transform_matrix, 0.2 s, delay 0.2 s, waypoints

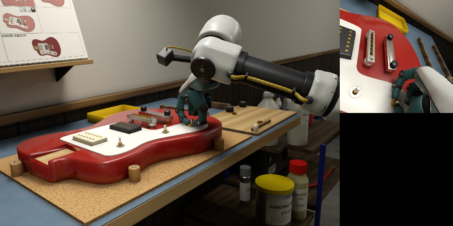R 505 -317 51, 0 0 -100, 58 -82 0, 0, tips 9 35 107, 24 56 109, 6 45 70, -10 42 62, -22 41 56. Base. Camera 343 369 258, 29 -93 -24, -96 -29 -4
matrix: 0.818 0.576 -0.002 0.505 0.576 -0.818 -0.002 -0.317 -0.003 0.001 -1.000 0.051; gripper: 0.000; thumb: 0.009 0.035 0.107; index: 0.024 0.056 0.109; middle: 0.006 0.045 0.070; ring: -0.010 0.042 0.062; little: -0.022 0.041 0.056
base: 0.000 0.000 0.000

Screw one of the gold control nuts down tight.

matrix: 0.813 0.582 -0.001 0.506 0.582 -0.813 -0.003 -0.317 -0.003 0.002 -1.000 0.050; thumb: 0.019 0.040 0.104; index: 0.020 0.052 0.106; middle: 0.006 0.045 0.069; little: -0.021 0.041 0.055
